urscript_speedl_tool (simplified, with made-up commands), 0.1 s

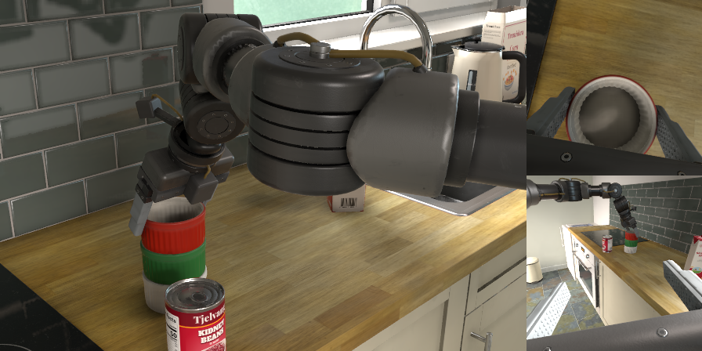R 654 252 882, -97 7 -23, -24 -26 93, 110. L -129 380 827, -34 86 38, 75 0 66, 89. Camera 508, 0 36 93, 100 0 0

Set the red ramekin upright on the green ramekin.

right: speedl(in_tool([0.000, 0.000, 0.000, 0.00, 0.00, 0.00]), a=5)
right: rq_move(0)
left: speedl(in_tool([0.005, 0.000, -0.008, 0.00, 0.00, 0.00]), a=5)
left: rq_move(0)
